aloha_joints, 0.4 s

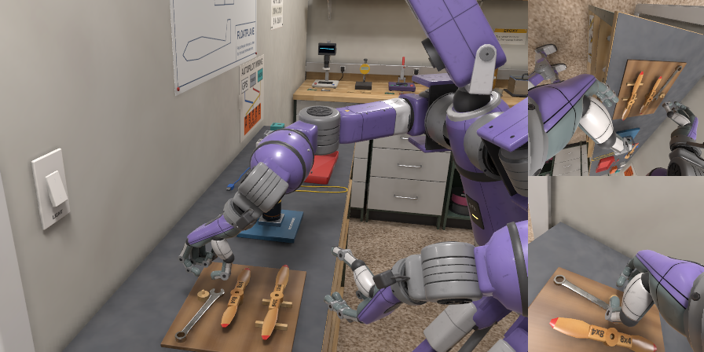R joints 114 -7 -97 56 54 -80 97, 635 100 71, 3 7 -100, 90 -44 0, 11, tips 18 28 106, 18 66 108, 6 44 74, -10 40 66. L joints 83 98 -72 122 -44 40 -69, 420 243 151, 43 -90 0, 0 0 100, 74, tips 15 -2 124, 23 -92 126, 6 -92 125, -10 -40 66. Torso joints 419. Base. Camera 623 916 583, -11 -93 -35, -99 12 1
[1.445, 1.708, -1.260, 2.130, -0.765, 0.695, -1.209, 0.78, 0.015, -0.002, 0.124, 0.023, -0.092, 0.126, 0.006, -0.092, 0.125, -0.010, -0.040, 0.066, 1.988, -0.127, -1.697, 0.975, 0.937, -1.395, 1.691, 0.12, 0.018, 0.028, 0.106, 0.018, 0.066, 0.108, 0.006, 0.044, 0.074, -0.010, 0.040, 0.066, 0.419, 0.000, 0.000, 0.000]

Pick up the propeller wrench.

[1.445, 1.707, -1.260, 2.130, -0.765, 0.695, -1.209, 0.78, 0.015, -0.002, 0.124, 0.023, -0.092, 0.126, 0.007, -0.092, 0.125, -0.010, -0.040, 0.066, 1.905, -0.248, -1.665, 0.748, 0.864, -1.325, 1.652, 0.11, 0.018, 0.028, 0.106, 0.018, 0.066, 0.107, 0.006, 0.044, 0.074, -0.010, 0.041, 0.066, 0.418, 0.000, 0.000, 0.000]
